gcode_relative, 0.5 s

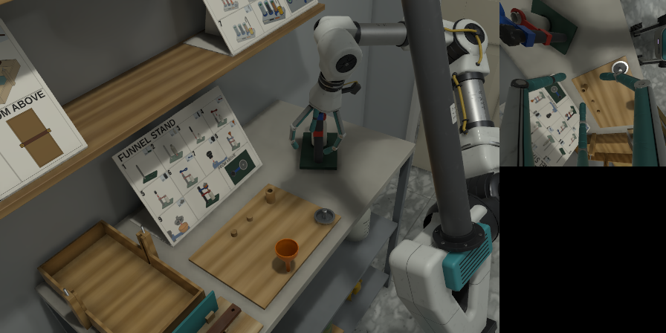R 543 -97 218, 29 0 -96, -62 76 -19, 79, tips 0 -46 200, 40 23 199, -40 23 200. Base. Camera -93 604 925, 62 -47 -64, -67 -74 -10

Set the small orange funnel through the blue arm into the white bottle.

G91 G1 X-34.8 Y47.8 Z-13.7 A-15.1 B-2.7 C35.5 S79.0
